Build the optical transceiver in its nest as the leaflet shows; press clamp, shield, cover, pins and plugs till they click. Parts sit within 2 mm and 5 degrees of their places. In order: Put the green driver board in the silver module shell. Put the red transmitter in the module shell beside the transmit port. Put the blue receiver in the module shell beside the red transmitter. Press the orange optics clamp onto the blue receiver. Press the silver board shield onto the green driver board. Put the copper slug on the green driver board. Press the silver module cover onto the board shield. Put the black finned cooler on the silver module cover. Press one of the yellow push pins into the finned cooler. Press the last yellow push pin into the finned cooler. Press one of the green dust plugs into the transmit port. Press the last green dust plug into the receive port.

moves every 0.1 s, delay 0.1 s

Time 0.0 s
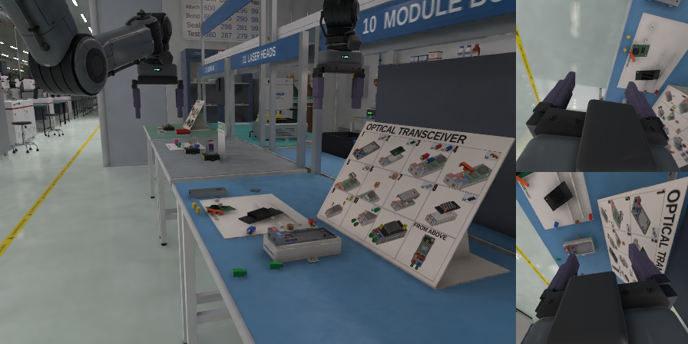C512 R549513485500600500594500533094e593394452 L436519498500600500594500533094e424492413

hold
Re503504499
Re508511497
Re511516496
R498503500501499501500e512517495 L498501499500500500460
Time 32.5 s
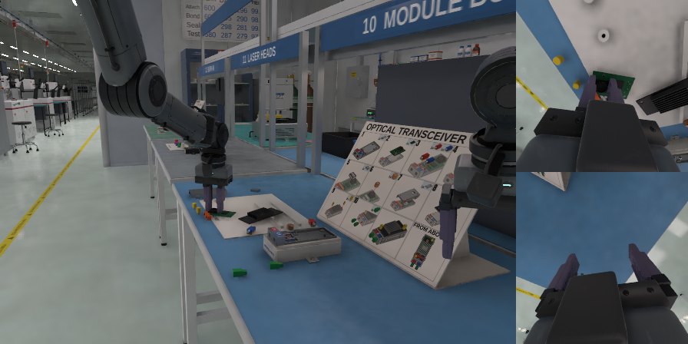C512 R575554363517597520585496448094e568491271 L469586511499600508597503475024e446502424

hold
hold
hold
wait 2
L500500500500498500500
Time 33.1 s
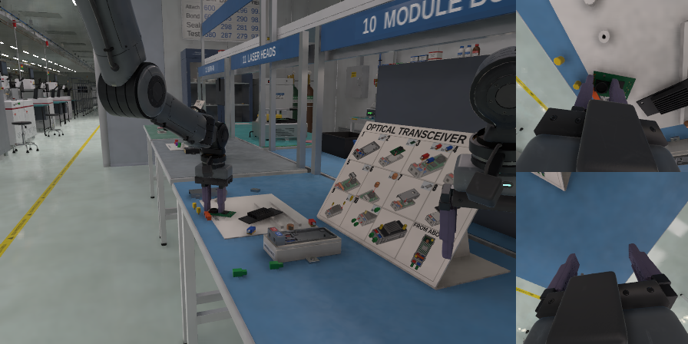C512 R575554363517597520585496448094e568491271 L469586511498600508597504475032e446502424

L500498499499494500500
L500498498498485500500
L500499498497476500500
L501499497497472500500
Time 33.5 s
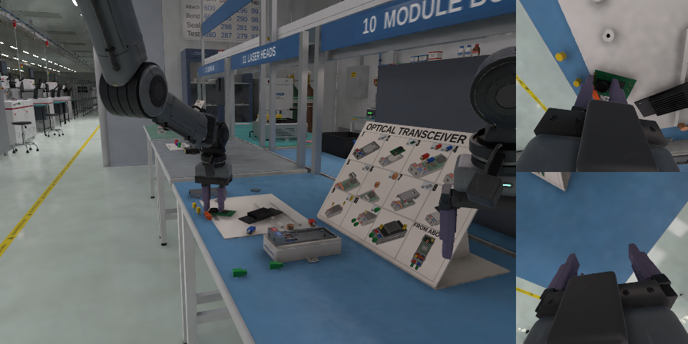C512 R575554363517597520585496448094e568491271 L469585510497600506600503492032e448501425

L502498499497473500500
L504499500498481499500
L502500500499489499468
L498501498
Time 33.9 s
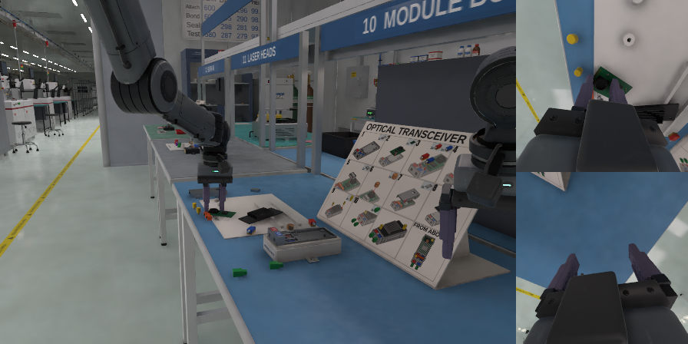C512 R576554364517596520585496448094e568491271 L469585510497600501597503524032e451500426

hold
hold
hold
hold
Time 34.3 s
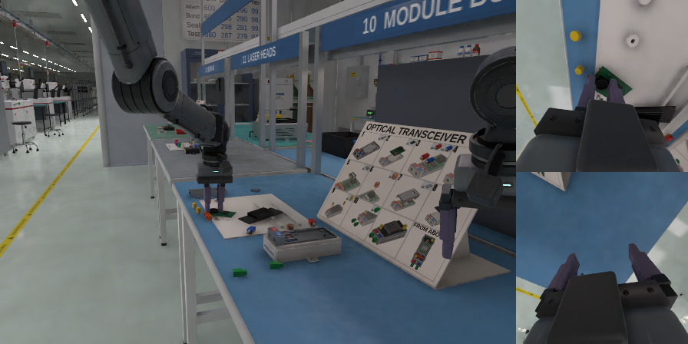C512 R575554363517597520585496448094e568491271 L469585509497600500596503526024e451500426

hold
hold
hold
hold
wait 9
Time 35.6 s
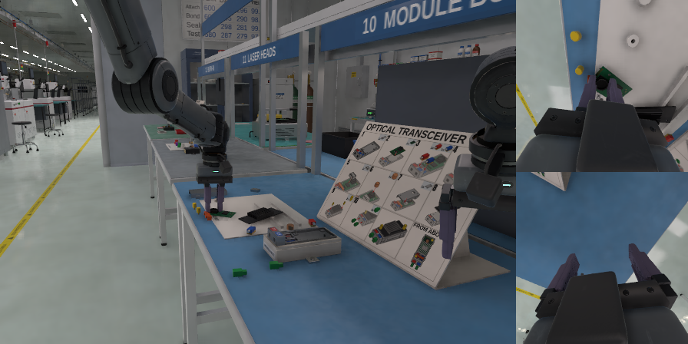C512 R575554363517597520585496448094e568491271 L469585509496600500596503526024e451500426

hold
hold
hold
hold
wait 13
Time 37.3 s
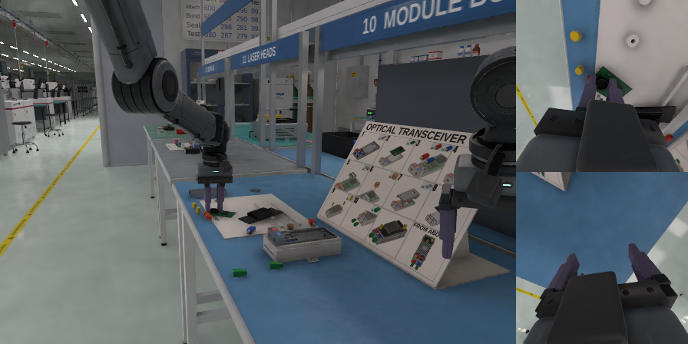C512 R575554363517597520585496448094e568491271 L469585509496600500596503526024e451500426

hold
hold
hold
hold
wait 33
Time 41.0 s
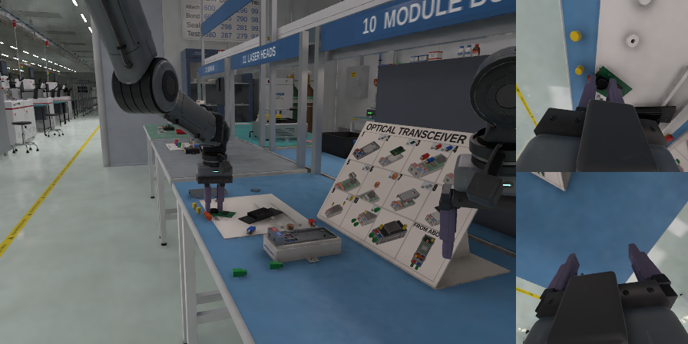C512 R575554363517597520585496448094e568491271 L469585509496600500596503526024e451500426

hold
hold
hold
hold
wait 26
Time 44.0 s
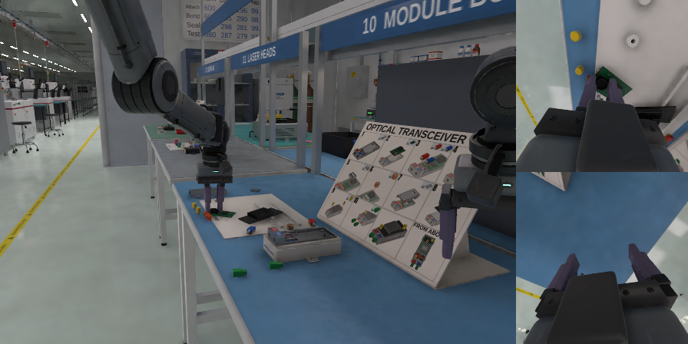C512 R575554363517597520585496448094e568491271 L469585509497600500596503526024e451500426

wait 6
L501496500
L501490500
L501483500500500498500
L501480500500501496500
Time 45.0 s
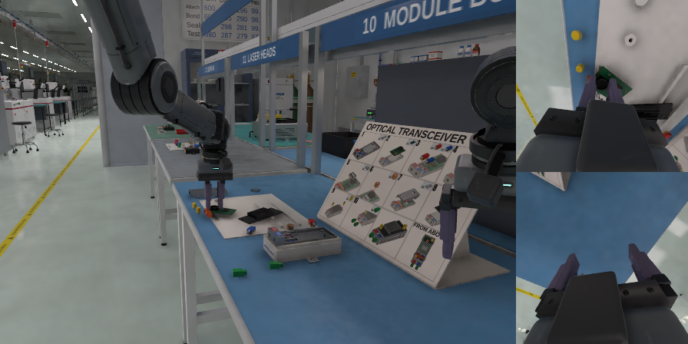C512 R575554363517597520585496448094e568491271 L469582509497600501596503526024e451501425

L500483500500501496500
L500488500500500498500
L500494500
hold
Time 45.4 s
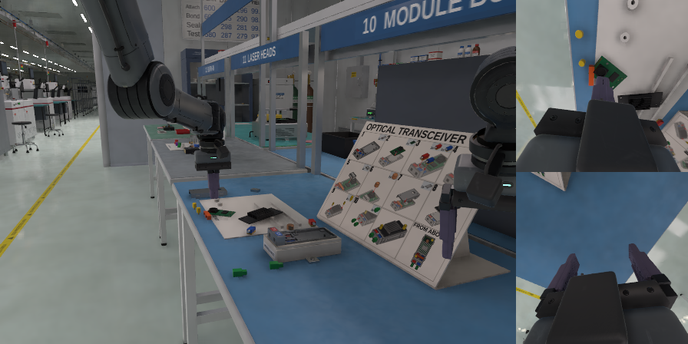C512 R575554363517597520585496448094e568491271 L469575509501600501597498526000e450502422

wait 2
L502501501500501500540
L505502501500501500540
L509503502500502500540
L511504503500504501540
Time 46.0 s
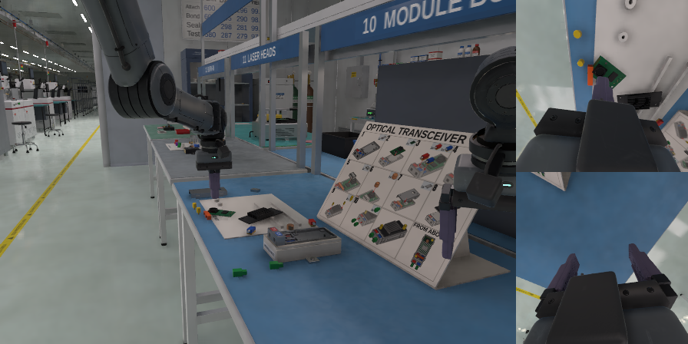C512 R575554363517597520585496448094e568491271 L471576510501600501597499524000e451502423

L512505504500505501540
L511506505500505500540
L508509503499505500540
L505511501499504501540
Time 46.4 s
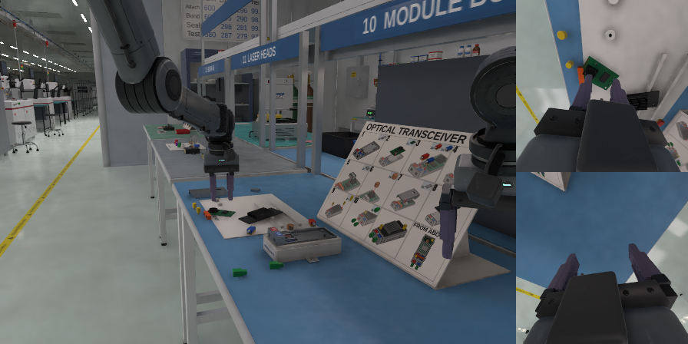C512 R575554363517597520585496448094e568491271 L476579512501600500598499517051e453499428

L502512500500502500536
L500512500
L500509500
L500505501
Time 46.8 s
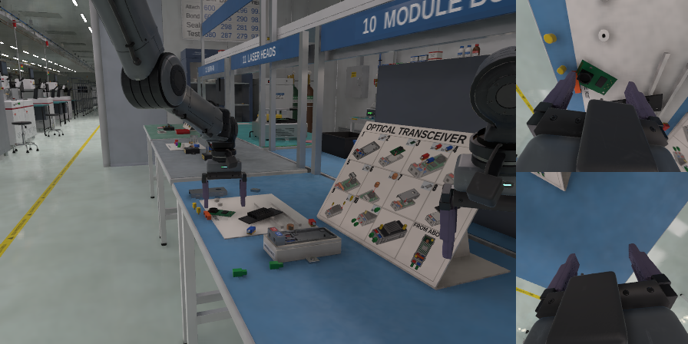C512 R575554363517597520585496448094e568491271 L476584511500600500599500515094e454498430

L501502501
L502501500
L503503500
L503504500
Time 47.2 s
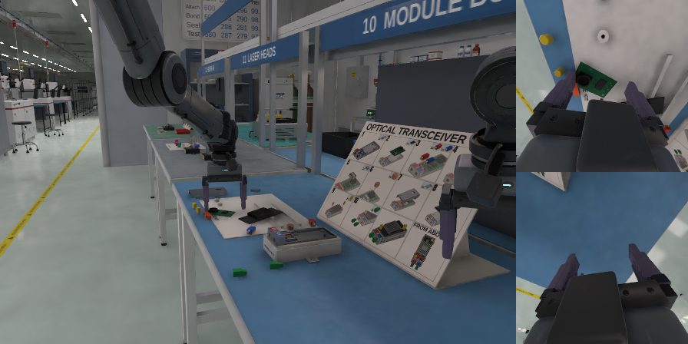C512 R575554363517597520585496448094e568491271 L477585512500600500599500515094e455497431

L502503500
hold
hold
hold
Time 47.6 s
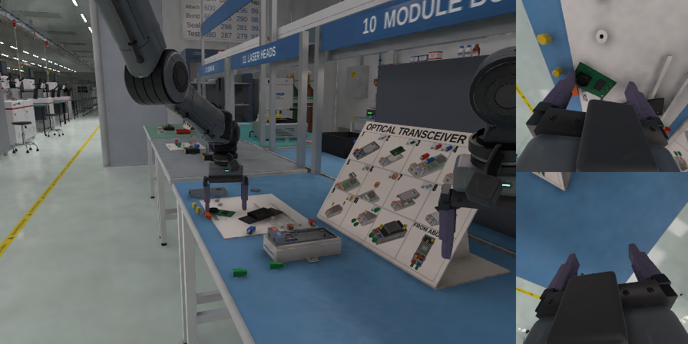C512 R575554363517597520585496448094e568491271 L477585512499600500599501515094e455496431

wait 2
L503503500
L506503500
L508503500
L510503500501501497500
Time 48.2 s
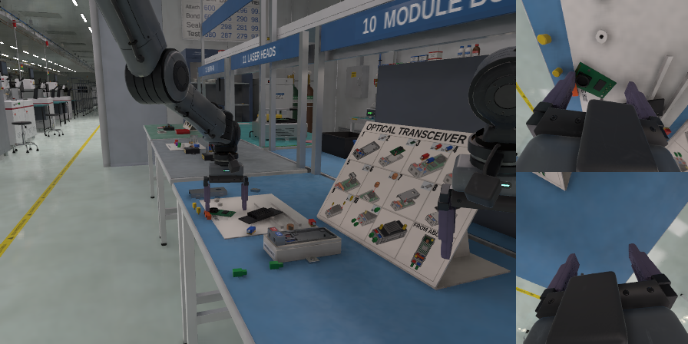C512 R575554363517597520585496448094e568491271 L477585512498600499599502515094e455496432

L512502501
L514503501
L516503501501501496500
L519503501
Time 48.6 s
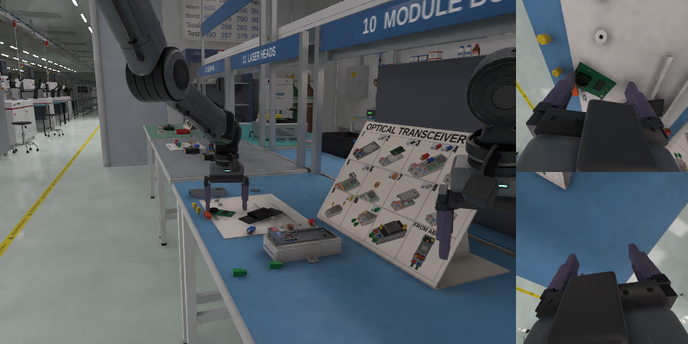C512 R574554363517597520585496448094e568491271 L477585512498600499599503515094e456495433

L521503502
L523502502502501494500
L525502502
L528502502502502493500
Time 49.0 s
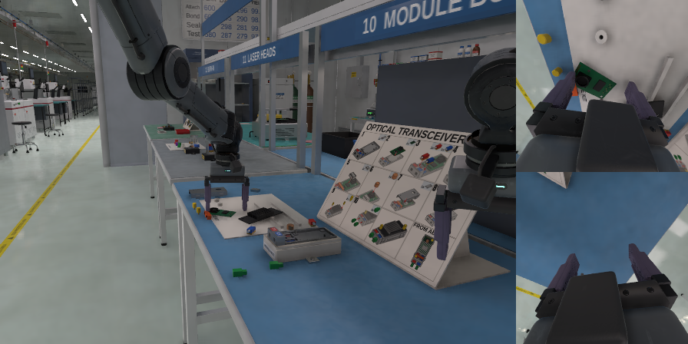C512 R574555363516597520585496448094e568491271 L477586512496600499599504516094e457494434

L529502502
L509500500500500499500
hold
hold
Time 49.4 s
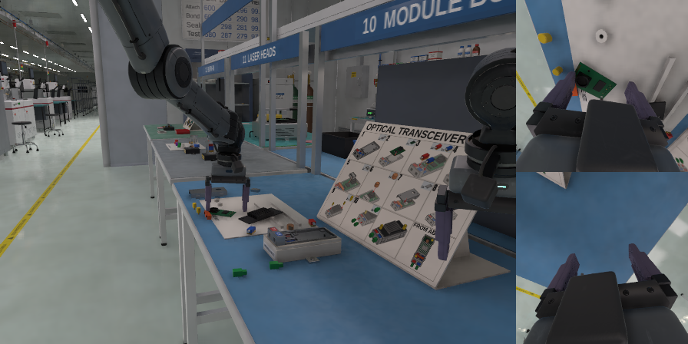C512 R575554363517597520585496448094e568491271 L478586512493600498598507517094e456494435

hold
hold
hold
hold
hold
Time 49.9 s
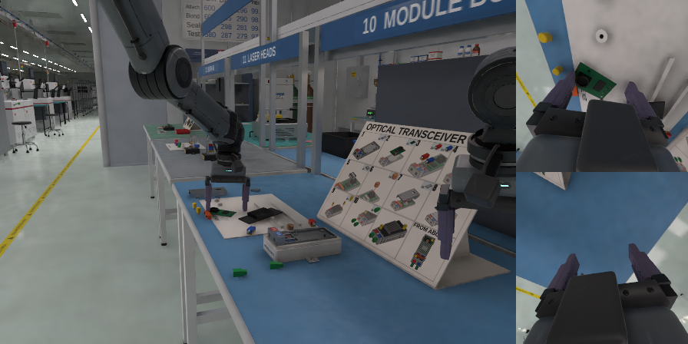C512 R575554363517597520585496448094e568491271 L478586512494600498598506517094e456494434

hold
hold
hold
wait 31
L505500501
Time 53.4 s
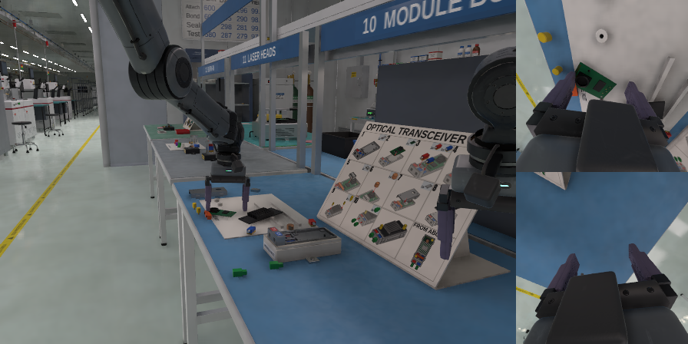C512 R575554363517597520585496448094e568491271 L478586512495600498598506517094e456494434

L502499501
L500498501
L499495501
L498488500501497499500
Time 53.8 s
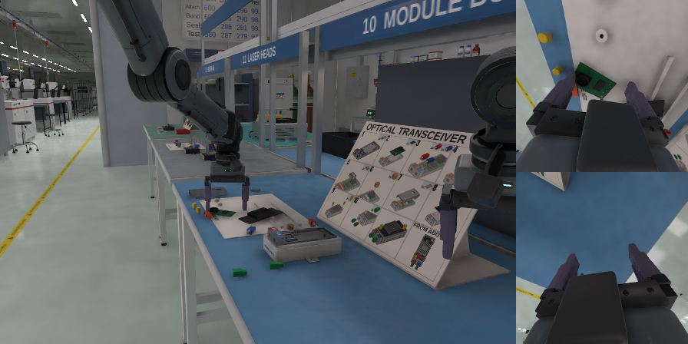C512 R576554363517597520585496448094e568491271 L477584512497600499599504516094e455496432

L495484499501493499500
L486489499501486498500
L477496499501480497460
L473500499500476497460
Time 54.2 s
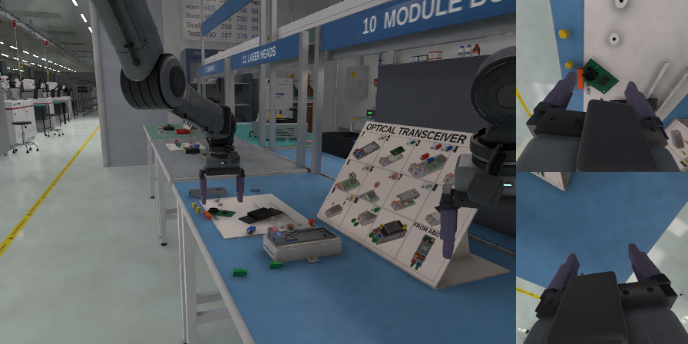C512 R575554363517597520585496448094e568491271 L471580512500600500593500536094e453499427

L474502499500476497460
L476502499500478498500
L477502499500481498460
L482501500500487499460
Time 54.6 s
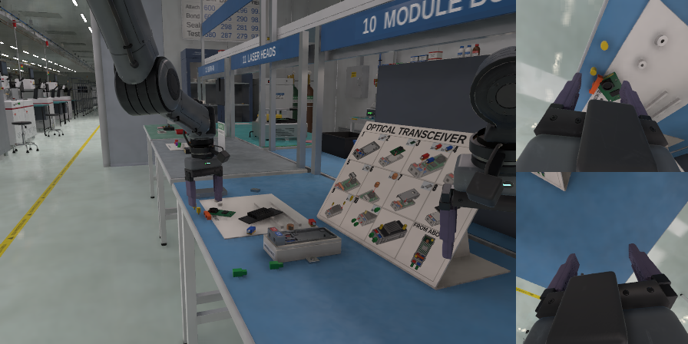C512 R575554363517597520585496448094e568491271 L460580511504600500576497565058e452501425

L488501500500493499463
L495501500
L499502500
hold
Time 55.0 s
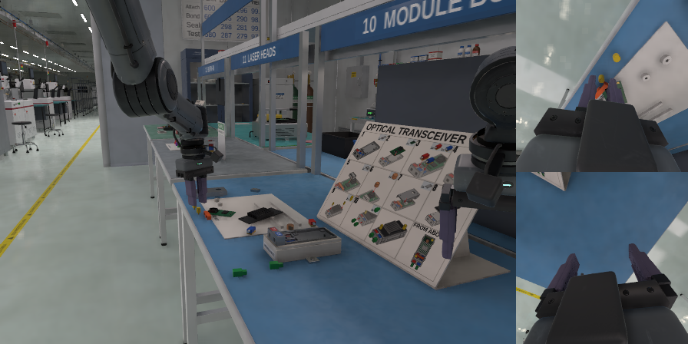C512 R575554363517597520585496448094e568491271 L457581511505600501572496569021e451501425

hold
hold
L499502500500497502500
L499504500500494503500
L499506501500492503500
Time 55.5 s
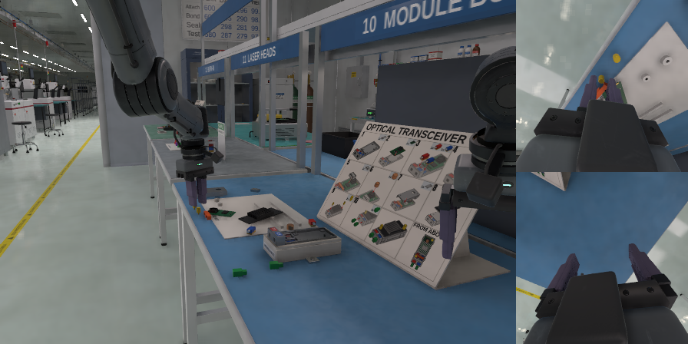C512 R575554363517597520585496448094e568491271 L457581511504600501571497570021e451501425

L499508501500491503500
L500508501500494502500
L501507500
L500506499
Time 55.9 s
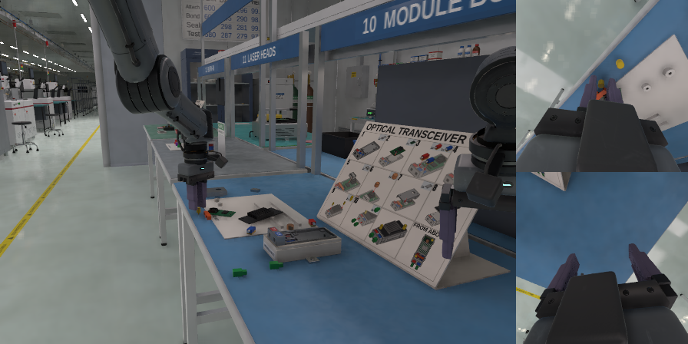C512 R575554363517597520585496448094e568491271 L457585512500600501563500578021e452499428

L500503500
L500501500
hold
L500501500500500500479
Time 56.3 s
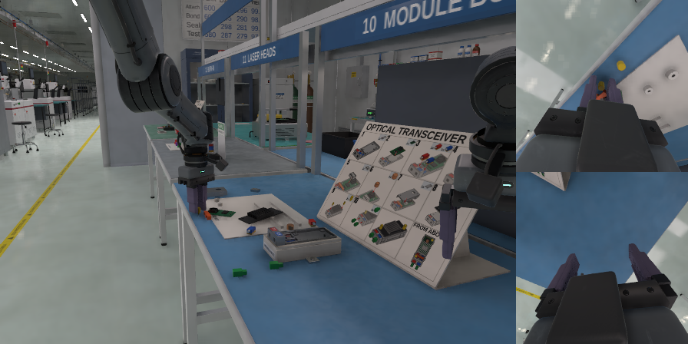C512 R575554363517597520585496448094e568491271 L457586512500600501563500578021e452499428

hold
hold
L500499500
hold
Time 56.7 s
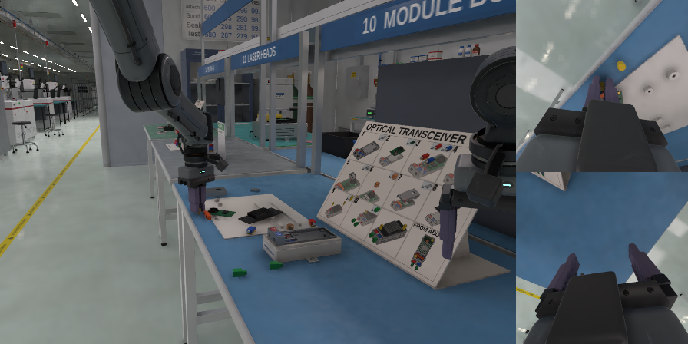C512 R575554363517597520585496448094e568491271 L457586511500600501563500578010e452499428

hold
hold
hold
L500496500
L501491500500501500500
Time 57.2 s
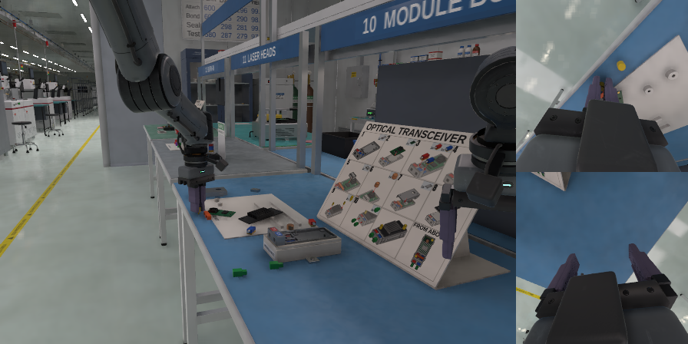C512 R575554363517597520585496448094e568491271 L457585511500600501563500578010e452499427

L502487500500507500500
L505485500499514500500
L510490500499521500500
L516496500500526500500
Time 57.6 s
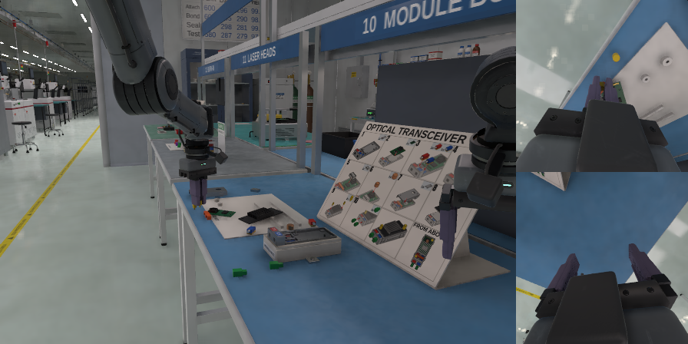C512 R575554363517597520585496448094e568491271 L459580511500600500577500564010e451500426

L519500499500527500500
L518501499499526499500
L515503500499522499500
L512505500500516499500
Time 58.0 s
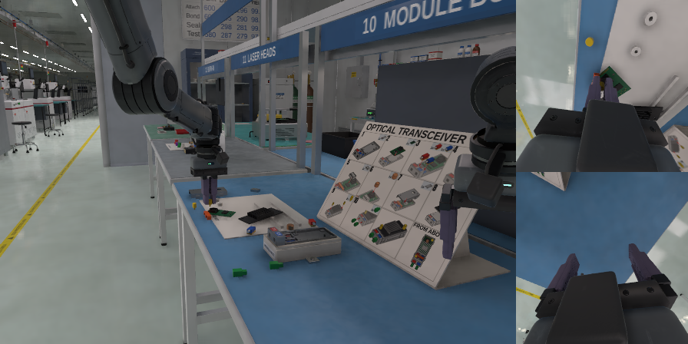C512 R575554363517597520585496448094e568491271 L467581511500600499595500530010e451500426

L508506500500508500500
L503505499
L499503500
hold
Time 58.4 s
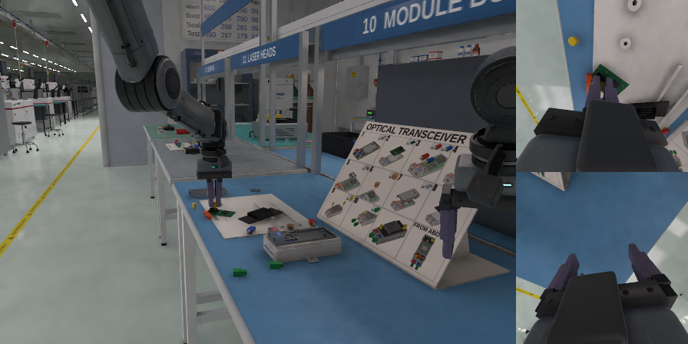C512 R575554363517597520585496448094e568491271 L469583511500600500597500523010e452499427

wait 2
L501500500
L502501501
L504501501
L505501501
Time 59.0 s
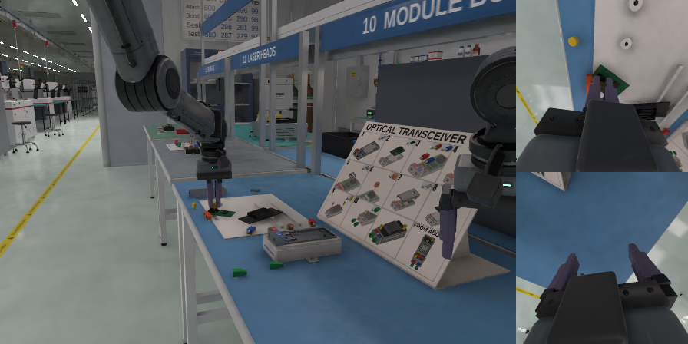C512 R575554363517597520585496448094e568491271 L470583511500600499597500524010e452499428

L506501501
L506500502
L507501502
L509501502
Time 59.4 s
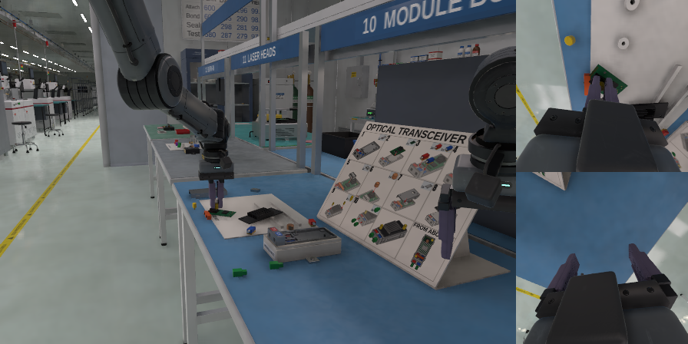C512 R575554363517597520585496448094e568491271 L470583511499600499597501524010e453498429

L511501503501501498500
L514501503
L503500500501500499500
hold
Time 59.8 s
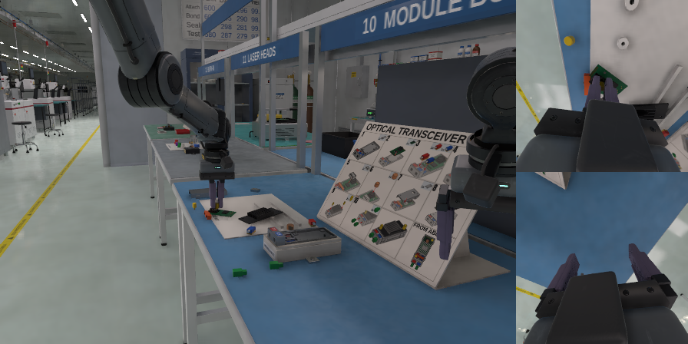C512 R574554363517597520585496448094e568491271 L471583512497600498597503524010e453498429

hold
hold
hold
hold
